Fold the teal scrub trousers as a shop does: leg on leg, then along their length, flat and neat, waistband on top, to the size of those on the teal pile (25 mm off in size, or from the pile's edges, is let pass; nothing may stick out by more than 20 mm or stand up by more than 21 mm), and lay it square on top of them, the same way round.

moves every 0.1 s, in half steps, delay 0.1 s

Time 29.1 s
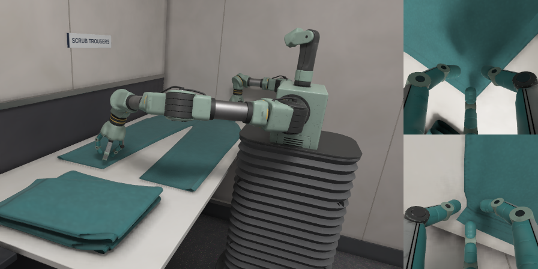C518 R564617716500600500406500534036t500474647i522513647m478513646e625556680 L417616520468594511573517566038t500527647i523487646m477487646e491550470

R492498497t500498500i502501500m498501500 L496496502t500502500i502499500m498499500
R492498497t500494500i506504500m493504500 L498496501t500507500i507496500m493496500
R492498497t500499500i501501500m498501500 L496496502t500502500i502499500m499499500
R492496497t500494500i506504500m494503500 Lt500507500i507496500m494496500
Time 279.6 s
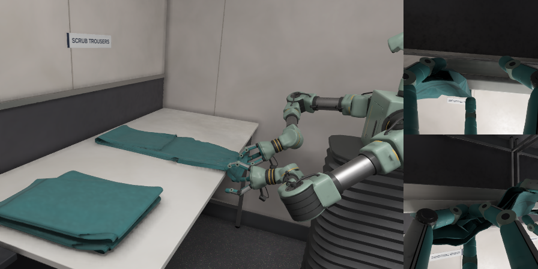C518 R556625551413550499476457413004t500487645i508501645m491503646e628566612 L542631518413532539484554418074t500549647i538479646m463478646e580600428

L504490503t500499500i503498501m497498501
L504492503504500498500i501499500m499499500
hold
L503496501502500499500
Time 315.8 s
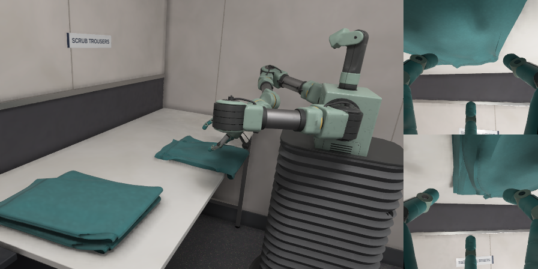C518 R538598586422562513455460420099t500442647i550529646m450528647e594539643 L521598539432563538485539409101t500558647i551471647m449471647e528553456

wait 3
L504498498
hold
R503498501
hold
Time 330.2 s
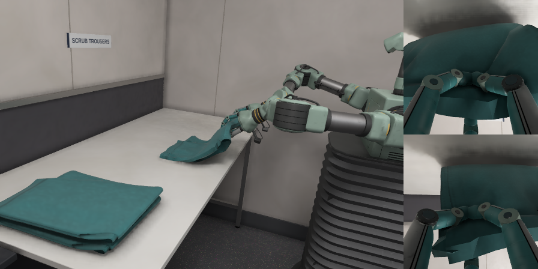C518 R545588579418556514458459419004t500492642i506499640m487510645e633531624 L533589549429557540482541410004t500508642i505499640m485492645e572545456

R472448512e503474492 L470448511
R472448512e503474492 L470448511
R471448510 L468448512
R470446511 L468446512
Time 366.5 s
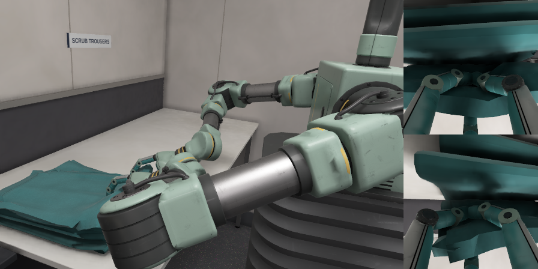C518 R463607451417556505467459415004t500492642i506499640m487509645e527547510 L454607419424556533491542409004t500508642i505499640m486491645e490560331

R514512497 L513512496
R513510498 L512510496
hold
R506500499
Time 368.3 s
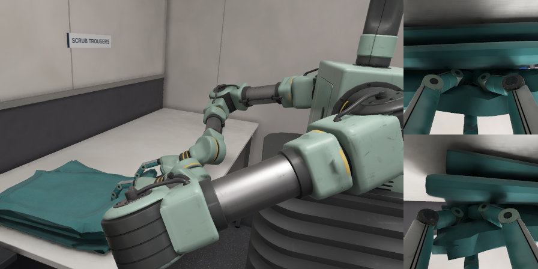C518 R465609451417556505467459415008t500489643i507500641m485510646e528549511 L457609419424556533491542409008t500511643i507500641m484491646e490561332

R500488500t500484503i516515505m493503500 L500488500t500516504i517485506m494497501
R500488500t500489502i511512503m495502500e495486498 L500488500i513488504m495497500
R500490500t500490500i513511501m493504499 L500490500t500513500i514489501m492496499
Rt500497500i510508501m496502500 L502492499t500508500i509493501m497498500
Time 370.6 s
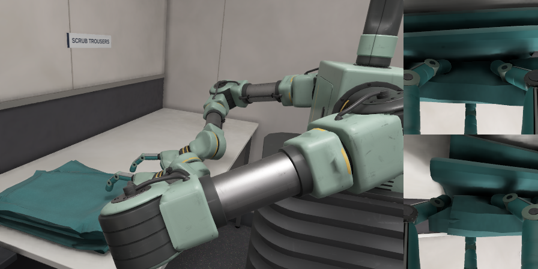C518 R465606452417556505467459415064t500460646i536520647m466519646e528546512 L456606419424556533491542409064t500540646i535480646m466480646e490560331

hold
hold
R506496499499500498500i499500500 L505498497499500498500
R511496499t500499500m499501500 L509498496
R517496498498500496500 L516496492498500496500t500501499
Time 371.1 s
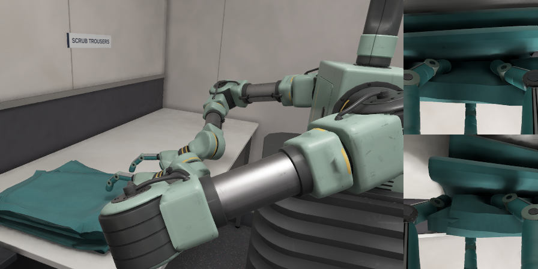C518 R465606452417556505467459415064t500460646i535520647m466520646e528546512 L456606419424556533491541409064t500540647i535480646m466480646e490560331

R522498496498500496500 L522496491498500496500
R529498495500500496500 L528496488500500496500
R532498493500500496500i501501500 L530496489500500496500t500501500m499500500
R534496492500500496500 L531498487500500496500e501498493
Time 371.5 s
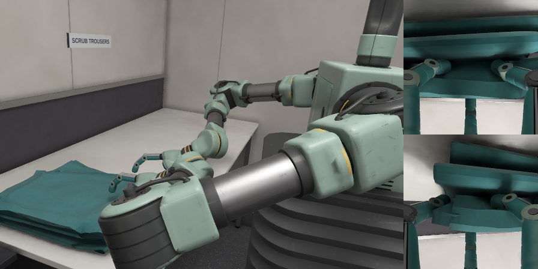C518 R468606451419558505466459415065t500459646i535520647m465520646e528547513 L460606417426558533492541409065t500541646i535480646m466480646e490560330

R532496493497500495500 L531498487498500496500
R531498496497500495500e501496502 L530498487497500495500
R530498496496500493500 L528496488496500493500
R531496496498500492500 L528496488497500490500
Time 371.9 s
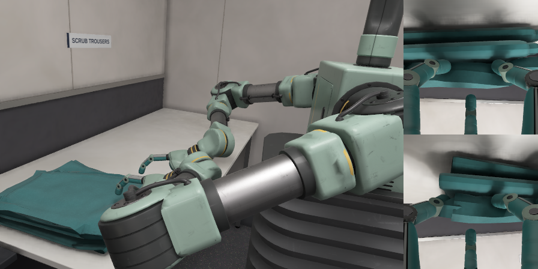C518 R474606450421561504465459416066t500459646i536521647m465520646e529547513 L465606415427561532493540409066t500541647i535480646m465480646e491560329

R531496496497500490500 L527496487497500490500
R531496496497500490500 L527496487497500490500
R528496497497500490500 L527496487497500490500
R525496496497500490500 L524496490497500490500
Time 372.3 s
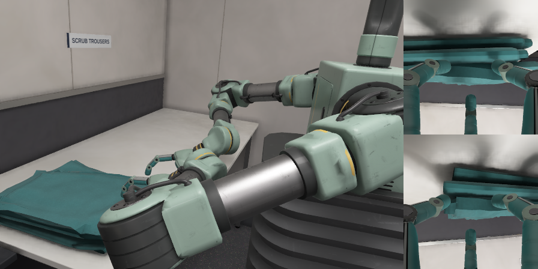C518 R479606450424565503462460417066t500459646i536521647m465520646e529546514 L469606413431565531496539408066t500541647i535480646m465480646e491559327

R521496496497502490500 L521498492497500490500
R514498497
L507498496
hold
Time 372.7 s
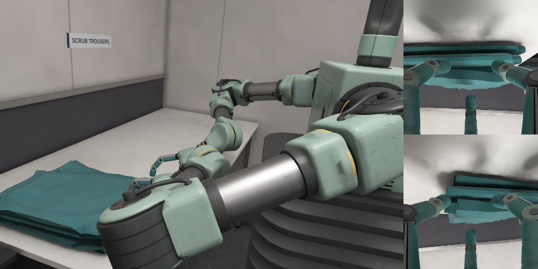C518 R482606449427569502460460417066t500459646i536521647m465520646e529545515 L472606411434569530498538408066t500541647i535480646m465480646e491559327

hold
hold
R510488497 L510488497
R517480494 L517480494
R522468491 L523468493
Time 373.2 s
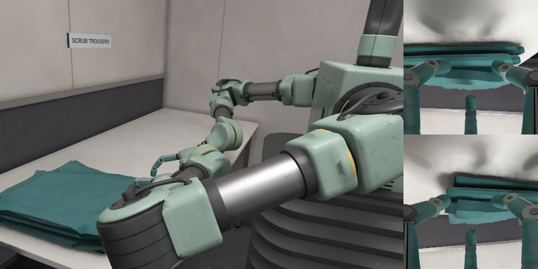C518 R483605449428569502460461417066t500459646i536521647m465520646e529545515 L473605411435569530498538408066t500541647i535480646m465480646e490558327

R522464491t500496500i503501500m497502500 L521464492t500503500i503498500m497498500
R515458495501502493500e487458496 L515458495497496495500
R505456497500504487500t500496500i503502500m496502500 L504456496494494487500t500504500i504497500m496497500
R497450499501506479500t500495500i504502500m495503500 L498452496491492482500t500504500i505497500m496497500
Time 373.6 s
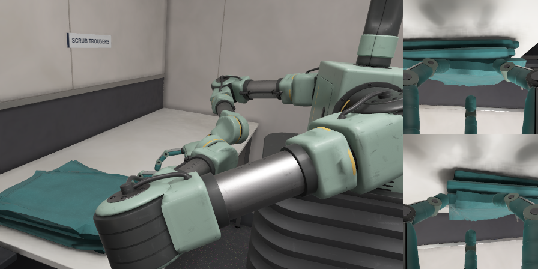C518 R486598448430571503458462418072t500456646i538522647m462522646e527539514 L476598410436571528500537407072t500544647i538478646m462478646e489555328

R497450499500506478500m496502500 L492448493490492480500
R496446500500506478500t500494500i505503500m495503500 L491446491490492480500t500506500i506497500m495497500
R496444500501506479500t500497500 L488444490491492482500t500504500i503498500
R494442501501506479500t500494500i506504500m494503500 L487444488493492481500t500507500i506497500m494497500
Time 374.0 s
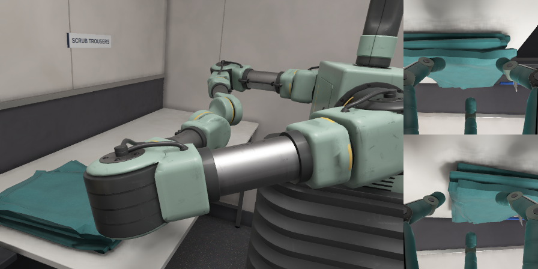C518 R485590448440580505450468419083t500450646i543525647m457525646e526527513 L474590408444580521509531405083t500550647i543475646m457475646e485543329

R492442502501506479500t500497500i503502500m497502500 L486442489492492479500t500503500i503498500m496498500
R490442503500506478500t500493500i506504500m494504500 L483442488492492479500t500507500i506496500m493496500
R490444503500506478500t500497500i503502500m497502500 L484442490490494480500t500503500i503498500m497498500
R488444504498506479500t500492500i507504500m493504500 L483444493492496479500t500507500i507496500m493496500
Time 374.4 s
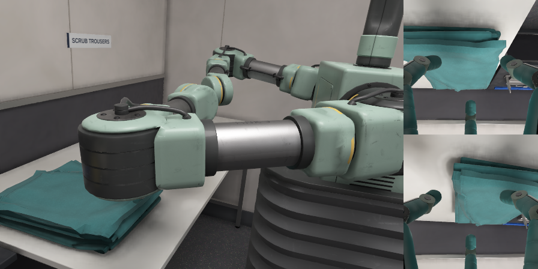C518 R483581449451587507444475421095t500444647i548528647m452528647e526515511 L471581406453587515516525405096t500556647i548472647m451472646e484531329

R486444503496508479500t500497500i503502500m497502500 L479444495492498479500t500503500i503498500m497499500
R480442505496508478500t500492500i507504500m493504500 L471442496494500479500t500508500i507496500m493496500
R474440506494508479500t500498500i503501500m498501500 L465440497494502479500t500502500i502499500m498499500
R469438509494508479500t500492500i507504500m493504500 L461438497494504479500t500508500i507496500m493496500
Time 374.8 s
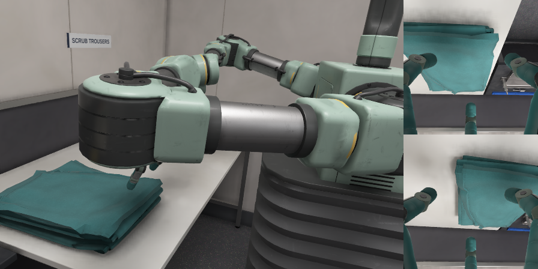C518 R480571450463593507437481425109t500437647i554531647m446531647e527506510 L467571405464593511520518404109t500563647i554469647m446469646e484522329

R467438510494508479500t500498500i502501500m498501500 L458438501494504479500t500501500i502499500m499499500
R463438512496508478500t500492500i507504500m492504500 L456438502492502479500t500509500i508496500m493496500
R463440512496508478500t500498500i502501500m498501500 L454440503492502479500t500502500i502499500m498499500
R463444512496508478500t500491500i508504500m492504500 L453442501492502479500t500509500i508496500m492495500
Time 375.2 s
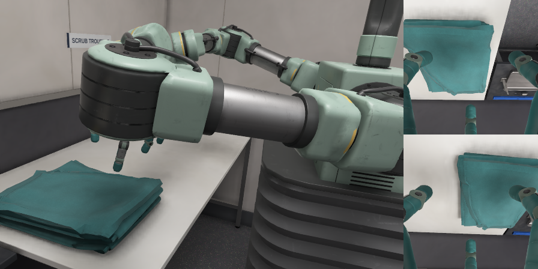C518 R474561452477597505431487428121t500431647i559534647m440534647e527500507 L459561405477597507520512403122t500569647i560466647m441466647e484514333

R465446511494508479500t500498500i502501500m498501500 L456446502494502479500t500501500i502499500m498499500
R465450511494508479500t500491500i508505500m492505500 L458450501494502479500t500509500i508495500m492495500
R469452509494508479500t500498500i502501500m498501500 L462454501494502479500t500502500i501499500m498499500
R474460506494508479500t500491500i507504500m493504500 L470460502494502479500t500509500i507496500m492496500
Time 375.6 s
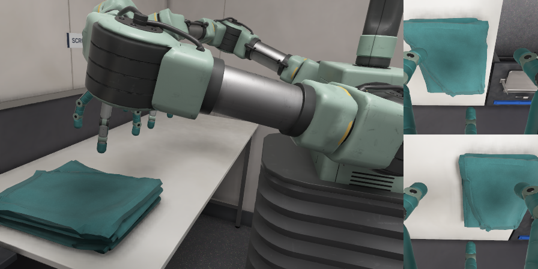C518 R468553453490599502427494432137t500423647i566538647m434538647e524496501 L452553406491600503519505402137t500576647i566462647m434462647e484508340

R480466505495508480500 L476466501493502481500m495497500
R488478504497506486500 L485478501496502487500
Rt500499500 L494488501
hold
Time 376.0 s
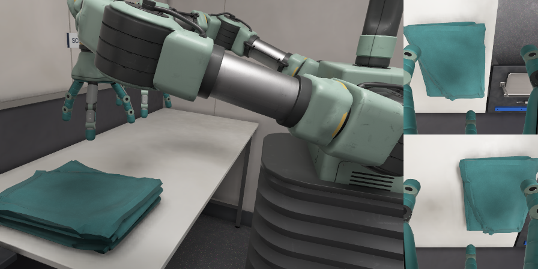C518 R465549454500600500424500435142t500418647i571541647m429541647e522494496 L448548406501600500519500402142t500582647i571459647m429459647e485504347

hold
hold
hold
hold
R501500502 L504500498
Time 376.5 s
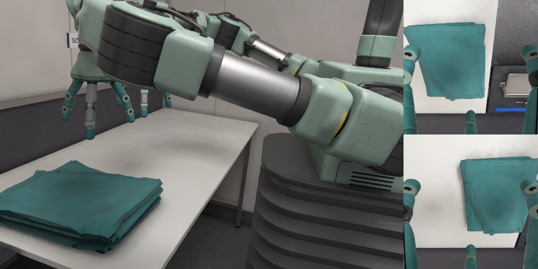C518 R465549454500600500424500435142t500418647i571541647m429541647e522494496 L448548406500600500519500402142t500582647i571459647m429459647e485504347

hold
hold
hold
R521498494 L521498492
R542500486 L540500487
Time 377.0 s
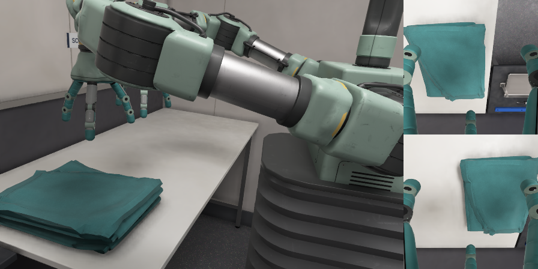C518 R465549454500600500424500435142t500418647i571541647m429541647e522494496 L448549406500600500519500402142t500582647i571459647m429459647e485504346

R563502479 L563502478
R576502473 L574502474
R584504471 L583502470e507500447
R588504470 L586504470e507502452
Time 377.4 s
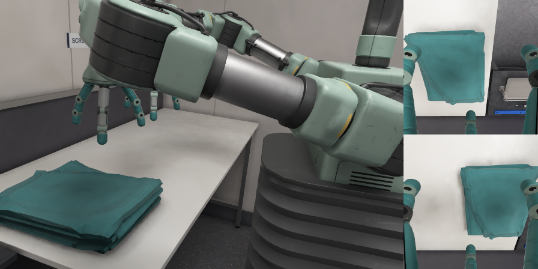C518 R475550451499600500424500435142t500418647i571541647m429541647e526491501 L458549402500600500519500402142t500582647i571459647m429459647e486503337

R586506470 L586504470
R580504473 L582504472
R572504475 L572504475
R562502480 L561502478
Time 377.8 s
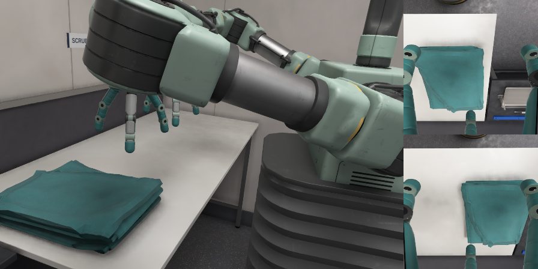C518 R489551446499600501424500435142t500418647i571541647m429541647e530488504 L473551397499600500519501402142t500582647i571459647m429459647e488502328

R540500487 L540500487
hold
hold
hold
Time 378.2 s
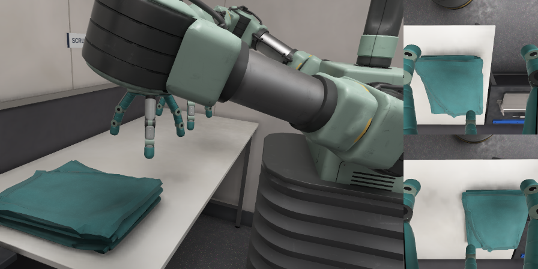C518 R496551444500600500424500435142t500418647i571541647m429541647e531487504 L479551395500600500519500402142t500582647i571459647m429459647e489501326

hold
hold
hold
R504496498
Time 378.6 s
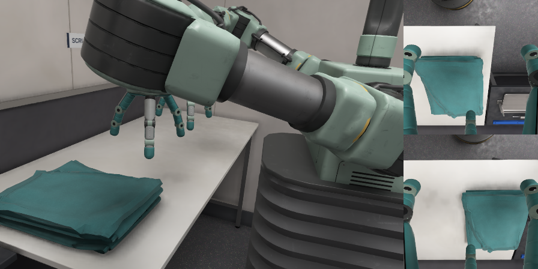C518 R496551444500600500424500435142t500418647i571541647m429541647e531487504 L479551395500600500519500402142t500582647i571459647m429459647e489501326

L503496501
hold
hold
L503498501
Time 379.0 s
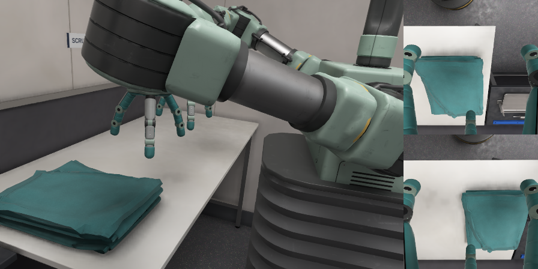C518 R496551444500600500424500435142t500418647i571541647m429541647e531487504 L479551395500600500519500402142t500582647i571459647m429459647e489501326

hold
hold
hold
hold
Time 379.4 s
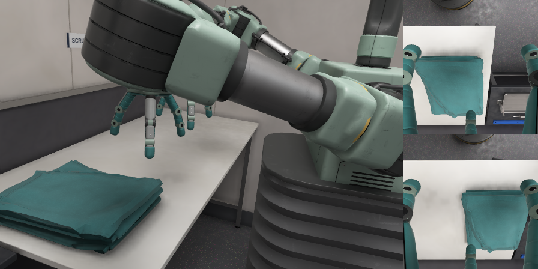C518 R496551443500600500424500435142t500418647i571541647m429541647e531487504 L479551395500600500519500402142t500582647i571459647m429459647e489501326

done
